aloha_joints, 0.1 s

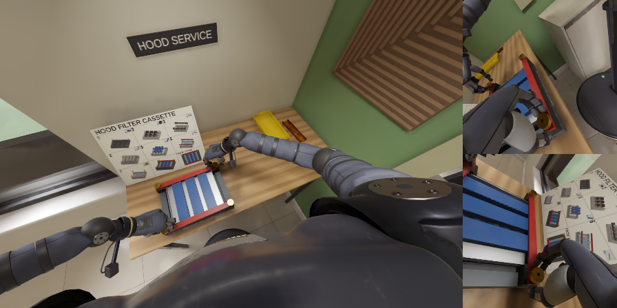R joints 35 32 -62 92 60 -51 -24, 476 -58 85, 0 -1 -100, 36 93 -1, 32, tips 15 23 125, 24 70 126, 7 70 125, -10 41 64, -22 40 58. L joints 46 72 -100 123 72 -25 -42, 261 204 87, 0 1 -100, -8 100 1, 32, tips 14 -23 124, 23 -71 126, 6 -70 125, -10 -41 65, -22 -39 59. Torso joints 929. Base. Head -18 58. Camera 116 -22 746, 50 -16 -85, -31 -95 0
[0.799, 1.260, -1.754, 2.143, 1.260, -0.433, -0.726, 0.33, 0.014, -0.023, 0.124, 0.023, -0.071, 0.126, 0.006, -0.070, 0.125, -0.010, -0.041, 0.065, -0.022, -0.039, 0.059, 0.616, 0.563, -1.076, 1.614, 1.046, -0.894, -0.427, 0.34, 0.015, 0.023, 0.125, 0.024, 0.070, 0.126, 0.007, 0.070, 0.125, -0.010, 0.041, 0.064, -0.022, 0.040, 0.058, 0.929, 0.000, 0.000, 0.000, -0.315, 1.013]

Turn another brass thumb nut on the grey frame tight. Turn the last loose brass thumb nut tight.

[0.503, 1.299, -1.495, 2.200, 0.835, -0.399, -0.209, 0.34, 0.014, -0.024, 0.124, 0.023, -0.071, 0.126, 0.006, -0.070, 0.125, -0.010, -0.041, 0.065, -0.021, -0.039, 0.059, 0.734, 0.554, -1.175, 1.506, 1.337, -0.928, -0.787, 0.34, 0.015, 0.023, 0.125, 0.024, 0.070, 0.126, 0.007, 0.070, 0.125, -0.010, 0.041, 0.065, -0.021, 0.040, 0.059, 0.928, 0.000, 0.000, 0.000, -0.318, 1.011]
